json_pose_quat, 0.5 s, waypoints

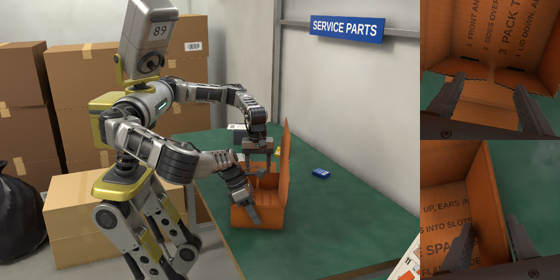R 452 -158 835, 47 -8 -88, 7 -99 13, 41. L 436 75 884, 3 -1 -100, -100 -6 -3, 63. Base. Camera 521 -1092 1469, -20 91 -37, 98 20 -4
{"right": {"position": [0.452, -0.158, 0.835], "rotation": [0.054, 0.968, 0.049, 0.238], "gripper": 0.041}, "left": {"position": [0.436, 0.075, 0.884], "rotation": [0.007, -0.729, 0.684, -0.015], "gripper": 0.063}, "base": [0.000, 0.000, 0.000]}

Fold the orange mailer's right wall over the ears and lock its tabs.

{"right": {"position": [0.456, -0.170, 0.833], "rotation": [0.063, 0.963, 0.049, 0.257], "gripper": 0.013}, "left": {"position": [0.434, 0.076, 0.875], "rotation": [0.007, -0.728, 0.685, -0.010]}}
